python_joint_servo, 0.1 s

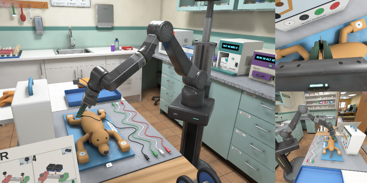R joints 27 54 65 -22 36 41, 656 -424 125, 30 -40 -87, -79 -61 0, 11. Torso joints 495. Base. Camera 1307 224 583, -83 -42 -35, -46 89 2
arm.servo_j([0.468, 0.945, 1.136, -0.390, 0.620, 0.718])
arm.gripper.move(0.011)
torso.move(0.495)
base.move(0.000, 0.000, 0.000)

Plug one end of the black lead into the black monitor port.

arm.servo_j([0.472, 1.045, 0.967, -0.251, 0.634, 0.464])
arm.gripper.move(0.000)
